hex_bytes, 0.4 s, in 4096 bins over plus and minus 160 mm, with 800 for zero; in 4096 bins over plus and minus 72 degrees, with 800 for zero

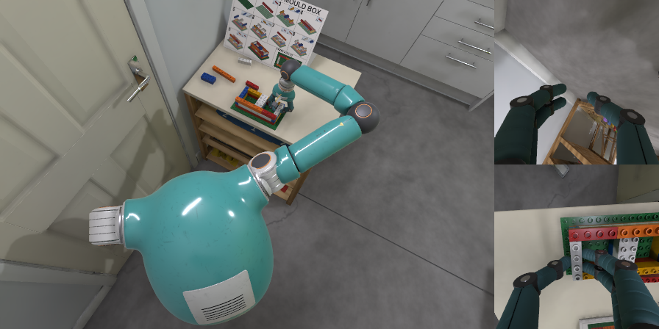R 151 1002 698, -6 100 2, -86 -6 50, 14, tips 0 -16 144, 12 15 145, -12 15 146. L -422 1594 72, -8 66 -74, 85 43 29, 30, tips 0 24 146, 12 -23 147, -12 -23 147. Base. Camera 1828, 2 91 40, 100 -2 0

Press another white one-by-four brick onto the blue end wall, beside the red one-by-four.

79D8406D37FF7FA85CD398007DE802800832808800836801800800800800800800C30800800800800800800800800800800800800
